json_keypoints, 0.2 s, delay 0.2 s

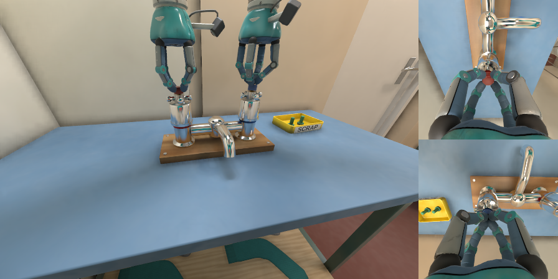R 502 -194 175, 0 0 -100, 70 71 -1, 3, tips 0 -10 120, 10 0 121, 0 7 119, -6 0 119. L 503 -16 168, 0 1 -100, -72 -70 0, 16, tips 0 14 123, 14 0 123, 0 -16 123, -15 0 123. Base. Camera 165 -17 218, 85 -17 -50, -20 -98 0
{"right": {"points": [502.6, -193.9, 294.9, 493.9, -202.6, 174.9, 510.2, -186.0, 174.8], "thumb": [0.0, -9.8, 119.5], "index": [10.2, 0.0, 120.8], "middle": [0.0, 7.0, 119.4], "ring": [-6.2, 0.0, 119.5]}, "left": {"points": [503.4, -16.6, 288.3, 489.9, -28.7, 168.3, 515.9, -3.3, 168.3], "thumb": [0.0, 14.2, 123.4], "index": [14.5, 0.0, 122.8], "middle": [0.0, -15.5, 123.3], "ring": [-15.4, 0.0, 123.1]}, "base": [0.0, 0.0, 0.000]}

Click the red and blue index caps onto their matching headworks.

{"right": {"points": [503.8, -196.3, 289.9, 496.2, -204.3, 170.0, 510.3, -190.1, 169.9], "thumb": [0.0, -5.8, 117.5], "index": [-2.8, 0.0, 113.8], "middle": [0.0, -2.0, 114.4], "ring": [3.0, 0.0, 113.3]}, "left": {"points": [504.3, -17.3, 287.7, 495.9, -24.1, 167.7, 511.5, -8.9, 167.7], "thumb": [-1.0, 3.2, 117.3], "index": [0.6, 1.0, 115.9], "middle": [-3.0, 1.4, 114.3], "ring": [1.6, 1.0, 114.1]}, "base": [-0.1, 0.0, 0.000]}
